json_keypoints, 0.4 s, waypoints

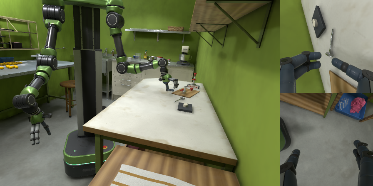R 563 -247 685, 29 20 -94, 95 -21 24, 126, tips 0 -75 146, 12 74 147, -12 74 147. L 443 636 920, 77 31 -56, -54 -15 -83, 22, tips 0 20 130, 12 -19 131, -12 -19 130. Base. Camera 1463 39 1236, -91 28 -30, 28 96 7
{"right": {"points": [529.2, -270.5, 797.1, 494.4, -231.0, 666.8, 632.6, -262.1, 702.4], "thumb": [0.0, -74.9, 145.6], "index": [11.5, 73.6, 146.7], "middle": [-11.5, 73.6, 146.7]}, "left": {"points": [350.2, 598.8, 987.0, 431.4, 632.6, 902.7, 453.8, 639.0, 937.2], "thumb": [0.0, 20.0, 129.8], "index": [11.5, -18.9, 130.5], "middle": [-11.5, -18.7, 130.3]}, "base": [0.0, 0.0, 0.000]}

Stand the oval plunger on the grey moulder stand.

{"right": {"points": [528.9, -270.6, 797.4, 494.3, -231.0, 667.1, 632.5, -262.2, 702.8]}, "left": {"points": [426.7, 625.6, 990.7, 462.5, 647.6, 876.3, 497.8, 655.8, 896.5], "thumb": [0.0, 19.6, 129.6], "index": [11.5, -18.3, 130.7], "middle": [-11.5, -18.8, 130.2]}, "base": [-0.1, 0.1, 0.000]}
